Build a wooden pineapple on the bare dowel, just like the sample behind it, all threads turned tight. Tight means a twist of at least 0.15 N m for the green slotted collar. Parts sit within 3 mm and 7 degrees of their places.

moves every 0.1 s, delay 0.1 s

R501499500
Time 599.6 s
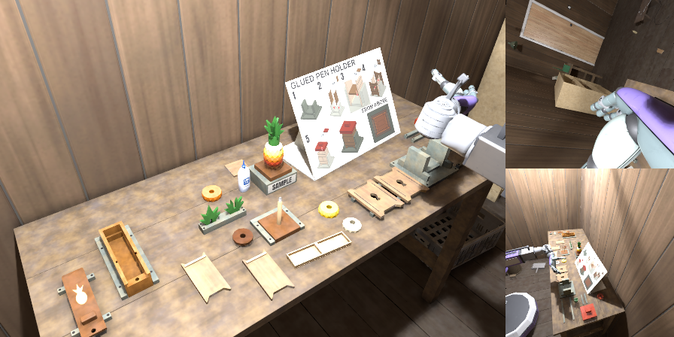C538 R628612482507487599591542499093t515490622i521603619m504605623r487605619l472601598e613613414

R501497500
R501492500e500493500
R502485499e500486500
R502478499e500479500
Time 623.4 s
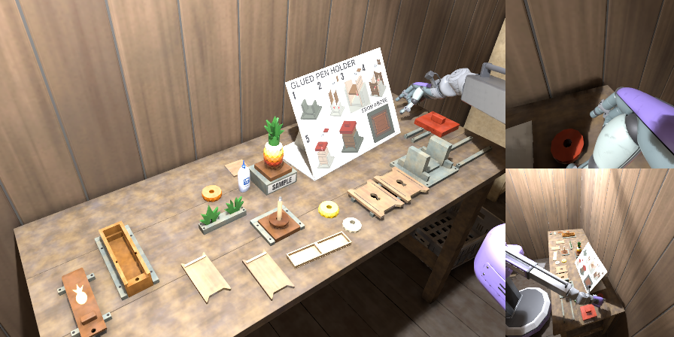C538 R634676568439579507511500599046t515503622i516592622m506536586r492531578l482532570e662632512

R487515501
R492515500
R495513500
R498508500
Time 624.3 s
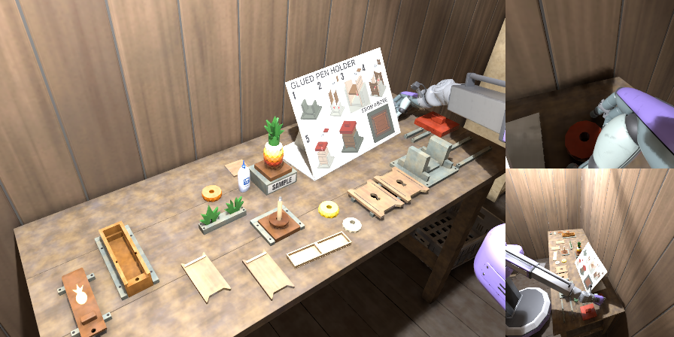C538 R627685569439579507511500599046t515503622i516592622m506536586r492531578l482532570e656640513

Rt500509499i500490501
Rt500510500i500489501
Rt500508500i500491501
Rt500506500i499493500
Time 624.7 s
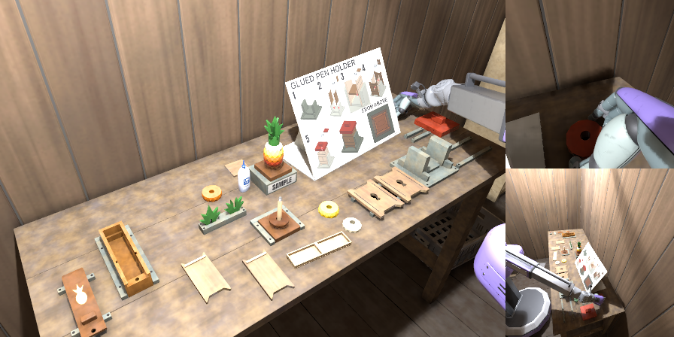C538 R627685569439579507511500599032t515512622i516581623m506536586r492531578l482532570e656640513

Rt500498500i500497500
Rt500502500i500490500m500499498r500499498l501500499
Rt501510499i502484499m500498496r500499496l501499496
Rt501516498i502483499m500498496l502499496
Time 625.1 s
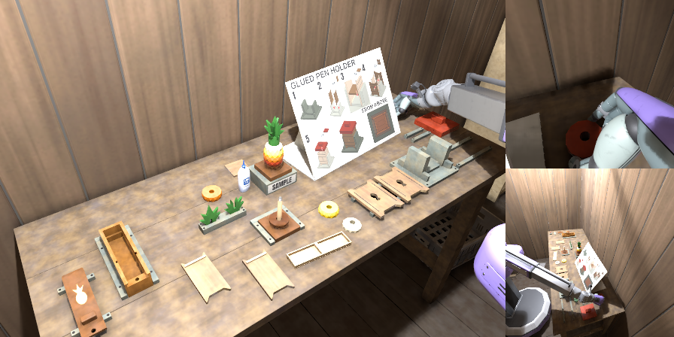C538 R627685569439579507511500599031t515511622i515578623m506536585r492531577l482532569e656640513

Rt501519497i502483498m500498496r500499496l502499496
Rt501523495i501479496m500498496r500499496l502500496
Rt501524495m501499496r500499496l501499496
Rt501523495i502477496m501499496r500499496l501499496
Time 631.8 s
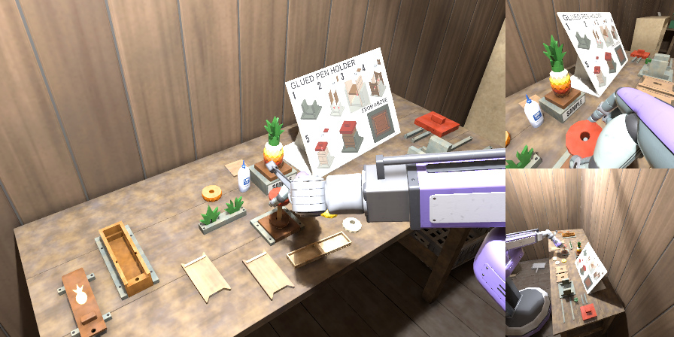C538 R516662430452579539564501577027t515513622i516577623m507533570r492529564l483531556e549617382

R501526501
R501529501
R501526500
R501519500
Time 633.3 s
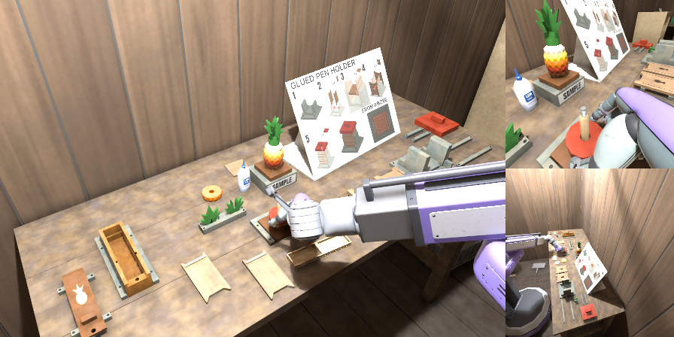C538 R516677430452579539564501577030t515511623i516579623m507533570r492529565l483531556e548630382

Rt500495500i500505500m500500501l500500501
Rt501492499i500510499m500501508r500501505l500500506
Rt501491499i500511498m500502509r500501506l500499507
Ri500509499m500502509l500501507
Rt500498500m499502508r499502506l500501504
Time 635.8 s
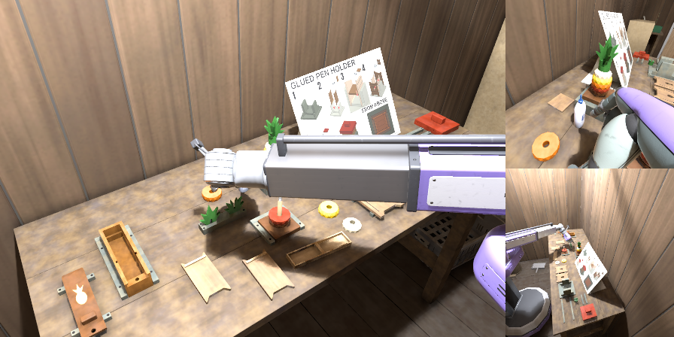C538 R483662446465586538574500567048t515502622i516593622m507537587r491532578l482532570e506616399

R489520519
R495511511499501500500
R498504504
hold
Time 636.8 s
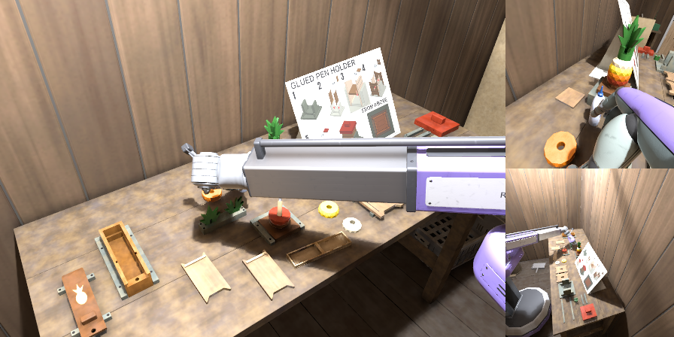C538 R477671455468587538576500565048t515502622i516593622m507537587r491532578l482532570e498624407

R488518515
R488518514
R491517510
R495515506
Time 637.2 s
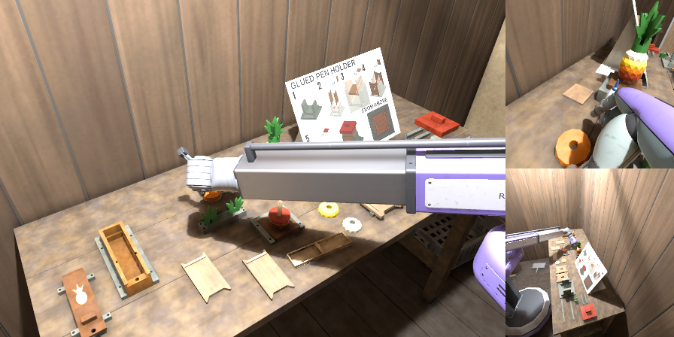C538 R473678460468587538576500565048t515502622i516593622m507537587r491532578l482532570e494630412

R497514504
R499513503
R500508501
hold
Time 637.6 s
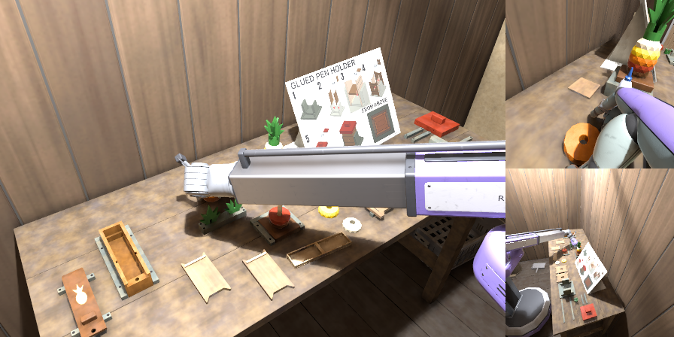C538 R471684462468587538576500565048t515502622i516593622m507537587r491532578l482532570e491636414

hold
R500499500
R500499500501500500500
hold
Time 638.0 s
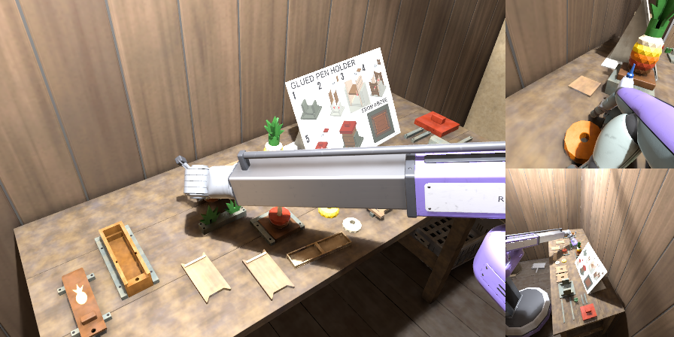C538 R471685462468587538576500565048t515502622i516593622m507537587r491532578l482532570e491636414

hold
Rt500503500i500497501
Rt499507500i499493501
Rt499510500i499490501
Rt499511500i499489501
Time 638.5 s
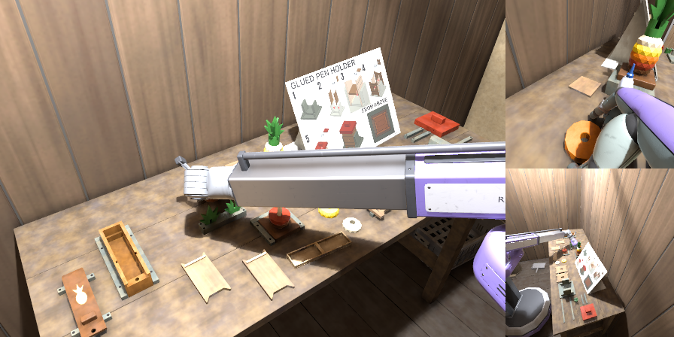C538 R471685462468587538576500565043t516505622i515589622m507537587r491532578l482532570e491637414

Rt499509500i500491500
Ri500493500
Rt500497500i501495500
Rt500505500i501489500m500498497r500499496l501500499
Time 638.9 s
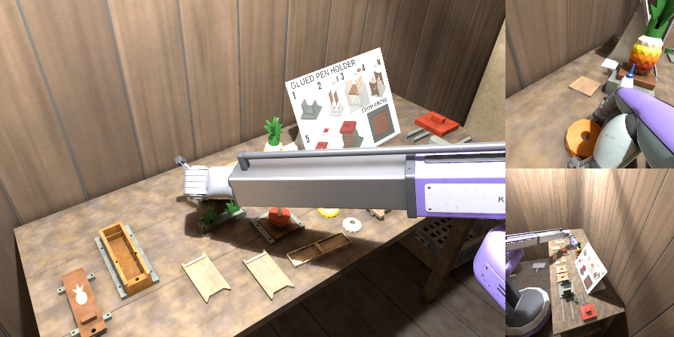C538 R471685462468587538576500565033t515511622i515581623m507537587r491532578l482532570e491637414

Rt501512499i502482499m500498496l501499496
Rt500517498i501483499m500498496r500499496
Rt501522496i502479497m500498496r500499496l502499496
Rt500521496m500498496r500499496l502500496
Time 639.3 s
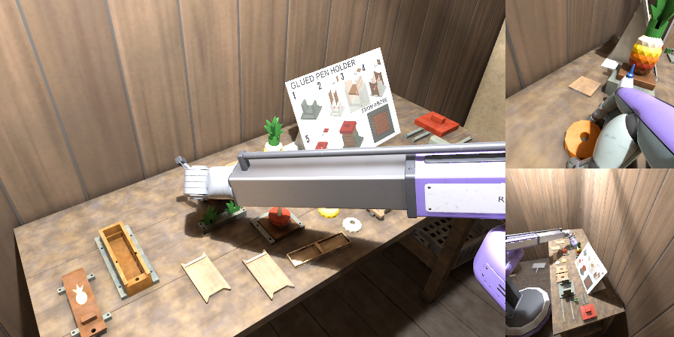C538 R471685462468587538576500565031t516510622i515578623m507535583r491531575l483531566e491637414

Rm500498496r500499496l501500496
Rt500518497i502478497m500499496r500499496l501499496
Rt500518497m500499496r500499496l500499496
R501497500m500499496r500499496l500500497
R501488500m500499496r500499496
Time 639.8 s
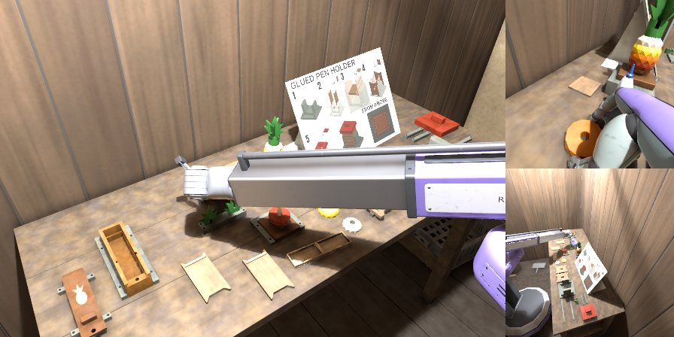C538 R471685462468587538576500565029t516511622i515579623m507533578r492529570l484530560e491637414

R502476498t500519496m500499496r500500496l500501499
R506469493r500500496l500501499
R510468485500501500500t501518497m500500497r500500496
R516468475500502500500
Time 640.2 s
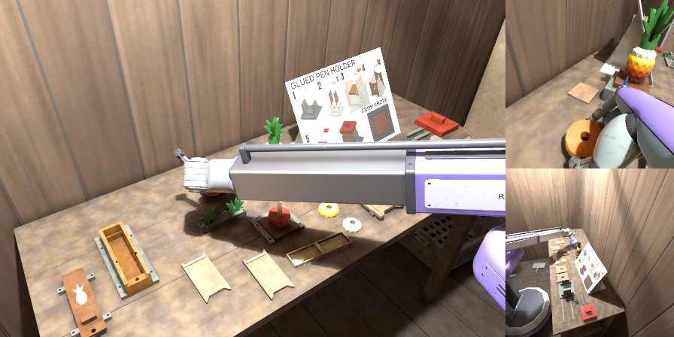C538 R472678461468587538576500565028t515512622i515579623m507531573r492529567l483531557e492630413

R522469465500503500500
R526470460500503500500m500501498r500500498
R528471459500503500500
R533475461500503500500
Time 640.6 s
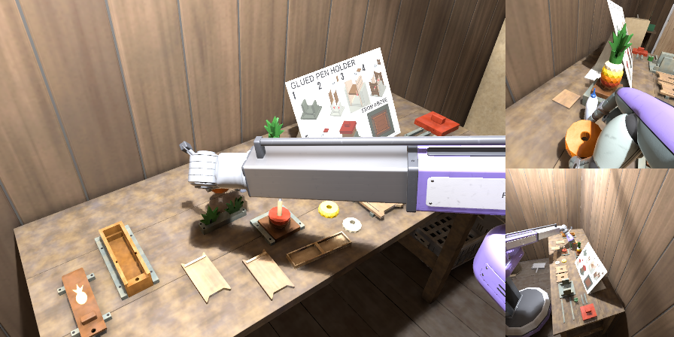C538 R479666448469586539578500562029t515511622i515579623m507532571r492528565l483531557e499619402

R537478463500504500500
R542483468500504500500
R544487472500503500500
R546491476500503499500
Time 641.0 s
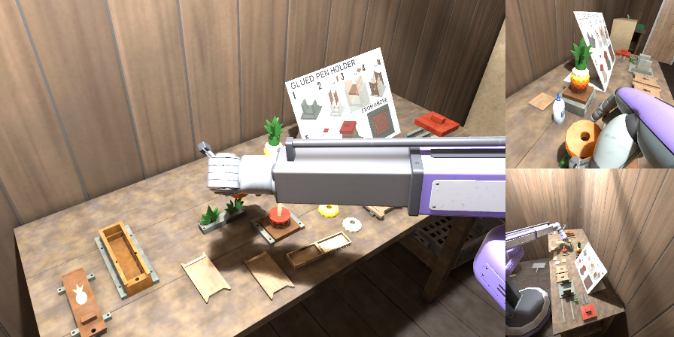C538 R493657434470586541581500559029t515511622i515579623m507532570r492528565l483531557e512611389

R547493478500504499500
R547496481
R546497484499503500500
R538499487499503500500
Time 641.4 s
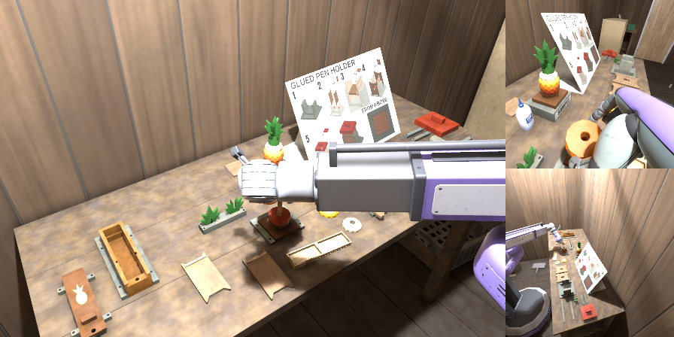C538 R511654424472586542583500556029t515511622i515579623m507532570r492528565l483531557e529609380

R527500491
R514500496
hold
hold
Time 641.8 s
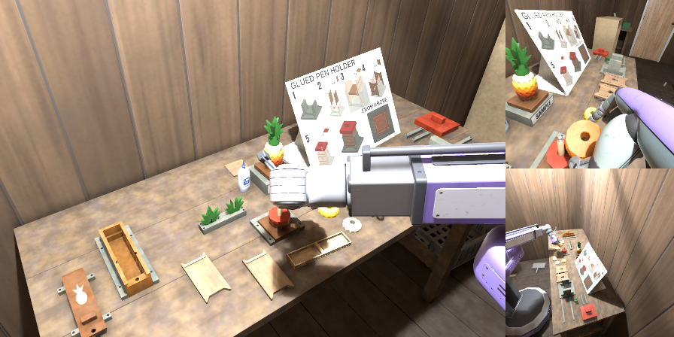C538 R522654420473586542584500554029t515511622i515579623m507532570r492528565l483531557e539608377

hold
R495501510500501500500
R488503519500502501500
R485506523500503501500t502518496
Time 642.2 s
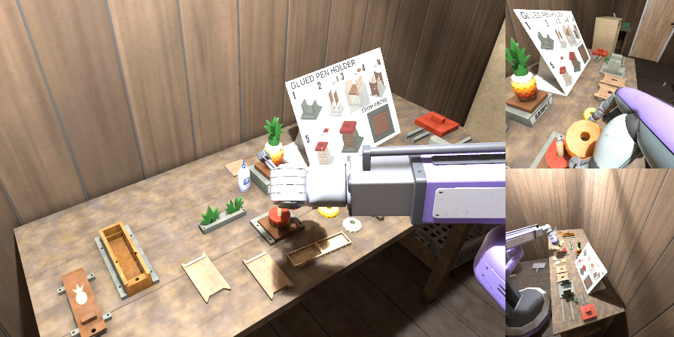C538 R522654421473586542585500553029t515511622i515579623m507532570r492528565l483531557e538608378

R488508520
R493511513500501501500
R497513506
R500515502
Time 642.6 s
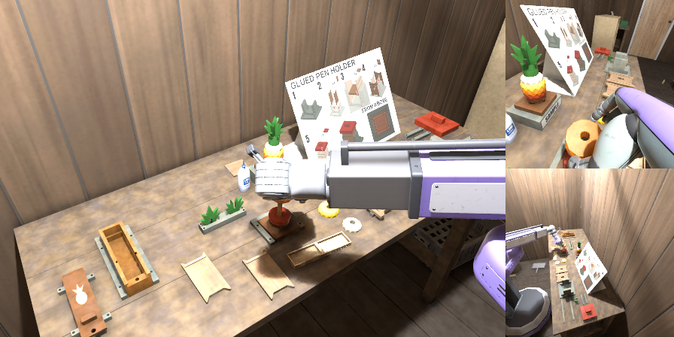C538 R517657429474586543586501551029t516512622i515579623m507532570r492528565l483531557e532611385

R501517500
R501521500
R501525500
R501524500
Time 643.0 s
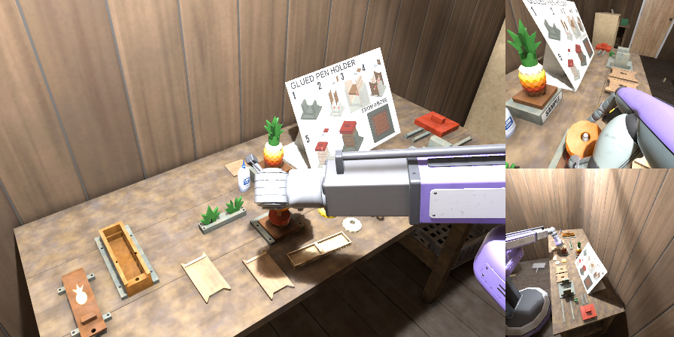C538 R516665430473586543586501551028t516513622i515578623m507532570r492528565l483531557e532617385

R501519500
R501510500
R501503500
hold
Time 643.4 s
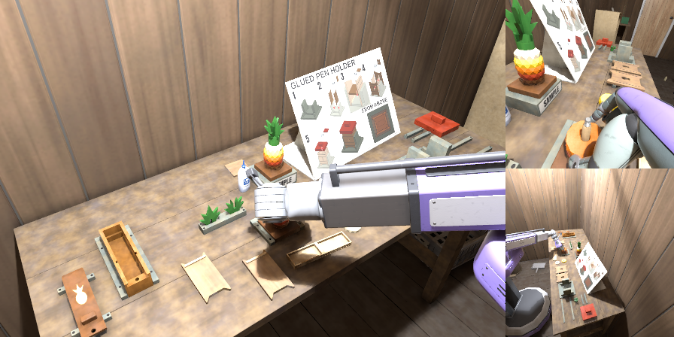C538 R516673430473586543586501551028t516513622i515578623m507532570r492528565l483531557e531624386

hold
Rt500516498i502480498
Rt499513499i501485499m500500501
Rt499502501i500501500m500501505r500501501
Rt499489501i500517498m500501511r500500503l500500502
Rt499482500i501524496m500503511r499502509l500500508
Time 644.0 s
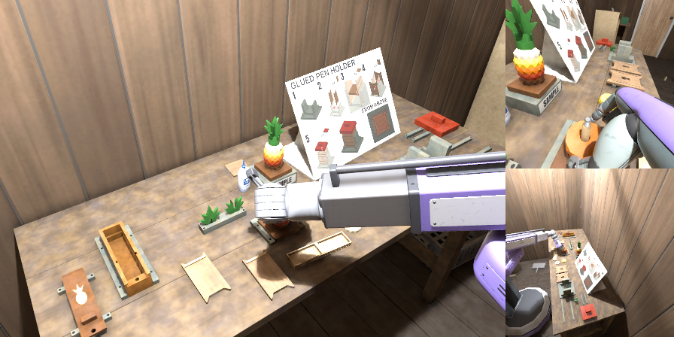C538 R517673430473586543586501551029t516511623i515578623m507533571r492529565l483531557e531624386

R501500501t499483499i500522495m500503509r499501507l500500510
Rt500489499m499503508l499501508
Rt500493499i500504499r500501503l499500503
Rr500501503l500501502
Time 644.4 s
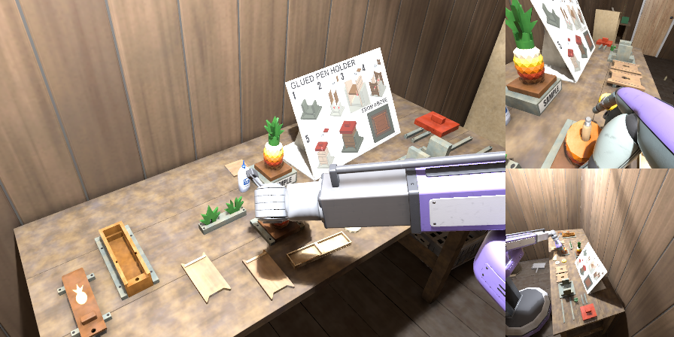C538 R517673430473586543586501551060t515494623i515602619m507536583r491530574l483531565e531624386

Rm500500501r500501503l500501502
R501497499t500501500i500498501r500501503l500501505
R504488495t500505500i500495502
R506477492500499500500t500509500i500493502
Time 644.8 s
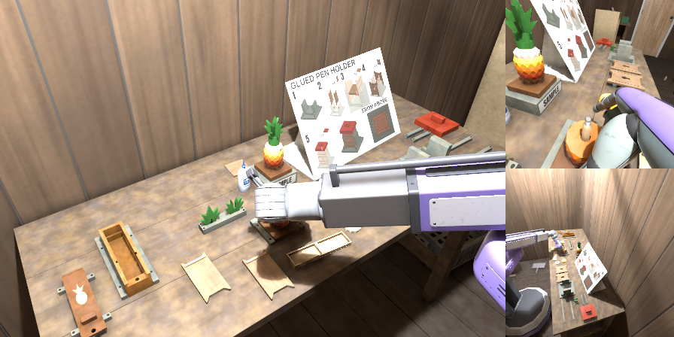C538 R517673430473586543586501551065t515490622i516603619m506536587r491531577l482532568e532624386

R504471492500494500500t500510500i500491503
R500472494500488500500t500510499i500491501
R495480499501483500500t500510494i500491497
R492489504501480500500t500509498i499492500
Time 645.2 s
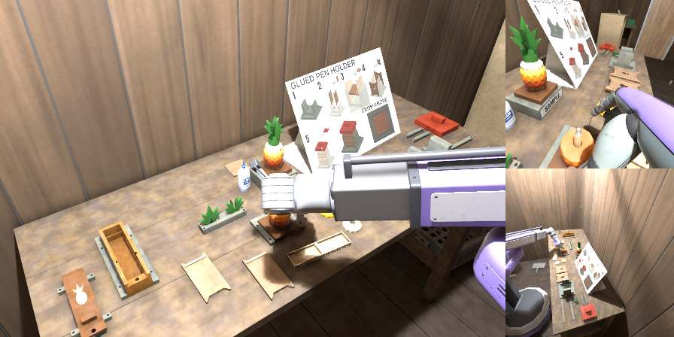C538 R517663427470586541582501557049t515501622i516593621m506536587r491532578l482532570e536616382

R490494507501479501500t501520499i501481502m500499497r500499496l501500498
R491495508500479501500t500497503i500501499m501500500r500500499l501500500
R493495509500479501500t500497497i500503495m500500501l500500501
R495494509501480501500t500503499i500497499m500500501r500500499l500500501
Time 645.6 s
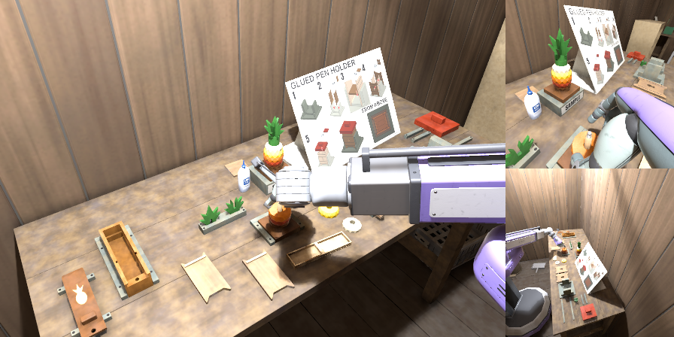C538 R513660428460586531563501578026t516516621i516579622m506536585r491531577l482532569e543613383

R496493509501479501500t501525496i502475497m500499496r500499496l501500497
R498492510500479501500t499497497i499502498m500501500r500499500l500501501
R499491510500479502500t500500501i500499498m500500499r500499500l501500500
R500490510500480502500t501508500i501492497m500499498r500499497l501500499
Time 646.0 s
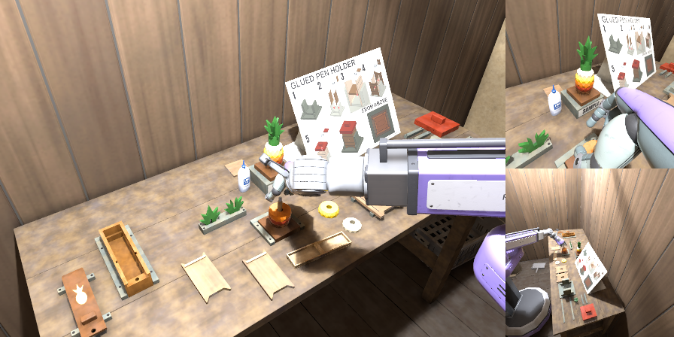C538 R511658432452586519538501592013t516525619i517569619m506535584r492531576l482532568e551611388

R501490510500480501500t500489501i500509499m500500502r500501501l500500502
R502489510500480501500t500493498i500508500m500501502r500501501l500501502
R503489511500479501500t500501500i500499499m500500499r500500499l501500500
R504489510500479501500t501524496i502478495m500498496r500499496l502499496
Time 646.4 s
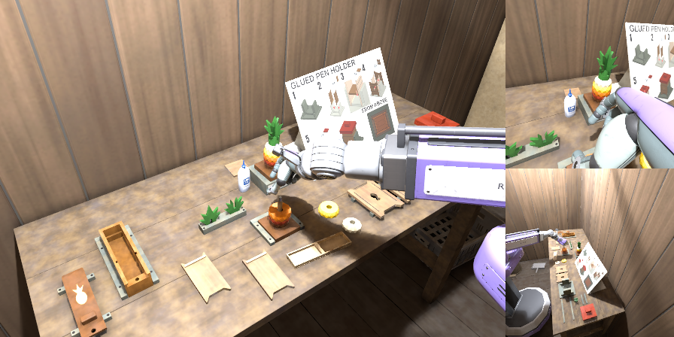C538 R510654434448585507515501599022t516518621i516575618m506535585r492531577l482532569e560608395

R504488511500479501500t502525496i503476494m500498496l502499496
R505487511500479501500i502486496m500498496r500499496l502499496
R505487510500479501500t501504499i500498499m500499496r500499496l501499496
R506488509500480501500t500483495i499513493m500501503r500501503l499502505
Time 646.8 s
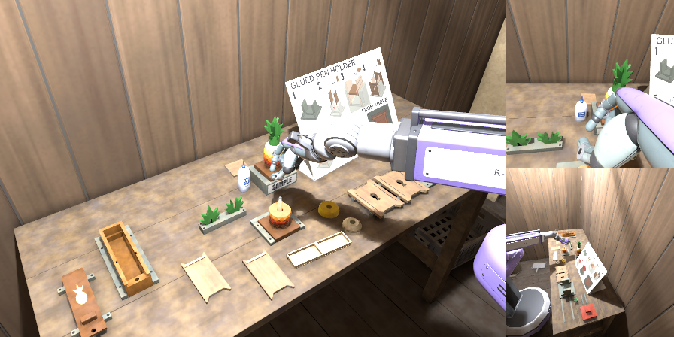C538 R512649438448585490483501598000t517537617i518558613m506534582r492530574l483531566e567604404

R506488509500479501500t498484490i498517493r500501503l499502505
R507489509500479501500t498484491i498517493m500501505l499502505
R507489508500479501500t498488495i498513499m500501503r499501502l500501502
R507489507500479501500t498488502i498511506m500501502l500500502
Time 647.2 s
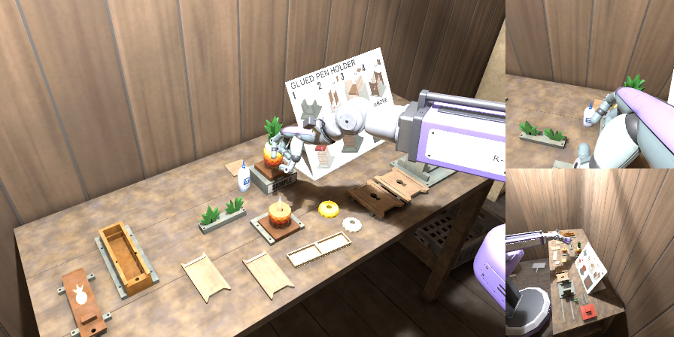C538 R514645441453585475456501590016t516523608i517573606m506535584r492531576l482532569e573601415

R508489506500479501500t497489508i499509510m500502502
R508490506499479501500t499493507
R509490505499479501500t501497504i500503505
R509490505499479501500t502498502
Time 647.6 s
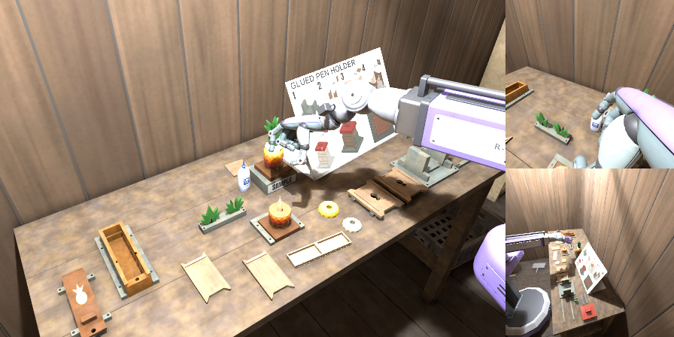C538 R517641443460584463432501574036t513510614i515585615m506536587r491532578l482532570e576599426

R510491504500479501500t501499501i500501501
R511492504500479500500
R511492503499479500500
R511492503499479500500
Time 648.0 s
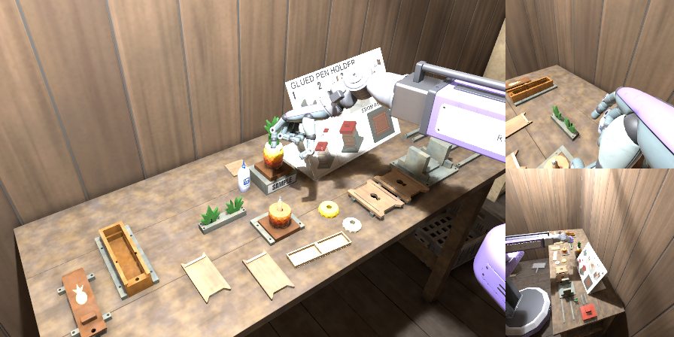C538 R521638445472584453414500551038t515508616i515587617m506537587r491532578l481532570e577596438

R512492502499479500500
R512492502499480500500
R511493501499482500500
R509495501499486500500
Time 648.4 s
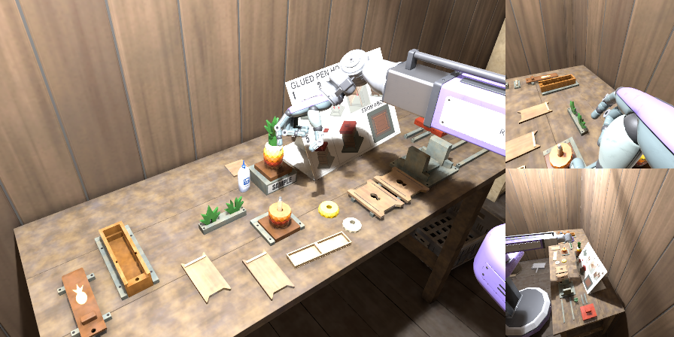C538 R525635445484583447404500529038t515508616i515587617m506537587r491532578l481532570e576594449

R506497500499492500500
hold
R501499499500499500500
hold
